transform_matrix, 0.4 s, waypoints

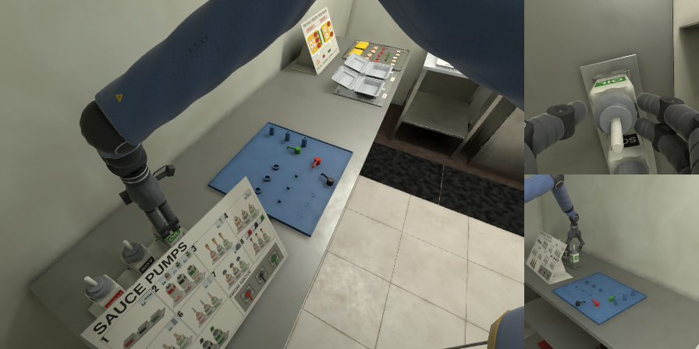R 909 -12 135, 0 -1 -100, -96 27 0, 53, tips 0 -38 176, 15 37 178, -15 37 178. Base. Camera 479 161 729, 35 -58 -74, -85 -52 1
matrix: -0.269 -0.963 -0.001 0.909 -0.963 0.269 -0.008 -0.012 0.008 -0.001 -1.000 0.135; gripper: 0.053; thumb: 0.000 -0.038 0.176; index: 0.015 0.037 0.178; middle: -0.015 0.037 0.178
base: 0.000 0.000 0.000

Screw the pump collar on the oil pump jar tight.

matrix: -0.274 -0.962 -0.001 0.908 -0.962 0.274 -0.009 -0.011 0.009 -0.002 -1.000 0.136; gripper: 0.047; thumb: 0.000 -0.035 0.176; index: 0.015 0.034 0.178; middle: -0.015 0.033 0.178
